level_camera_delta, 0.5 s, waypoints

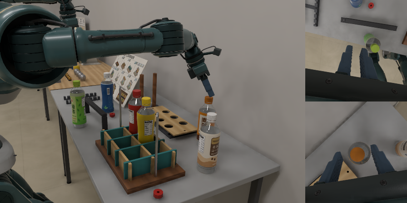R 228 285 946, 47 88 -2, -3 -1 -100, 56. L -350 150 1179, 10 98 14, 47 8 -88, 16. Base. Camera 1262, 1 33 94, 100 -2 0

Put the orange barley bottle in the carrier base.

R502537500500500500500 L500500500 B500500500
